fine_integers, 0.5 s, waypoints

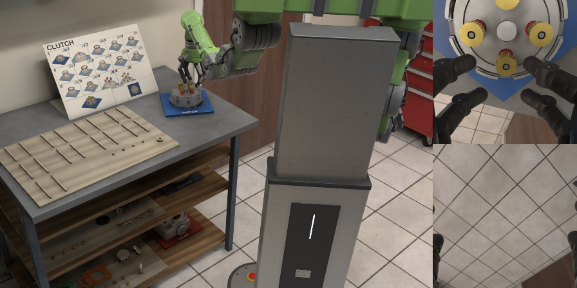R 349 -297 85, 0 0 -100, 0 100 0, 126, tips 18 -74 147, 18 74 147, -18 74 147, -18 -74 147. L 588 424 96, 0 0 -100, 49 87 0, 43, tips 18 24 146, 18 -35 147, -18 -25 147, -18 25 146. Base. Camera -1206 246 976, 83 3 -55, 6 -100 3
34898,-29666,8522,-2,-31406,-3,12610,1844,-7383,14668,1842,7365,14673,-1842,7365,14673,-1842,-7364,14673,58768,42353,9617,8021,30353,-32,4305,1836,2409,14632,1842,-3495,14697,-1842,-2521,14672,-1842,2473,14644,0,0,0

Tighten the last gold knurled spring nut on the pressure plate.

34952,-29654,8516,-2,-31398,-9,12610,1844,-7381,14668,1842,7362,14674,-1842,7362,14674,-1842,-7362,14674,59120,42884,9636,2852,31287,-32,3161,1838,2261,14629,1842,-2372,14644,-1842,-2254,14652,-1842,2236,14642,2,4,-3
